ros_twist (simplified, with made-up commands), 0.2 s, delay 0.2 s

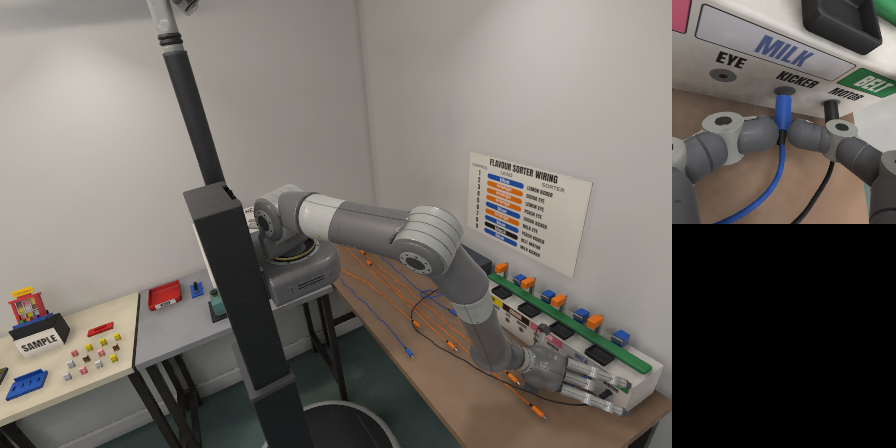R 586 -478 44, 75 -37 -55, -9 -88 47, 5, tips 0 -16 158, 30 98 175, 0 12 160, -30 107 171. Base. Camera -148 -779 882, 36 82 -45, 88 -46 -14

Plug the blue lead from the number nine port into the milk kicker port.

twist: {linear: {x: 0.001, y: -0.007, z: 0.002}, angular: {x: -0.07, y: -0.45, z: 0.21}}
gripper: {position: 0.000}
thumb: {thumb_x: 0.000, thumb_y: 0.000, thumb_z: 0.000}
index: {index_x: 0.000, index_y: 0.000, index_z: 0.000}
middle: {middle_x: 0.000, middle_y: 0.000, middle_z: 0.000}
ring: {ring_x: 0.000, ring_y: 0.000, ring_z: 0.000}
cmd_vel: {linear: {x: 0.000, y: 0.000}, angular: {z: 0.00}}
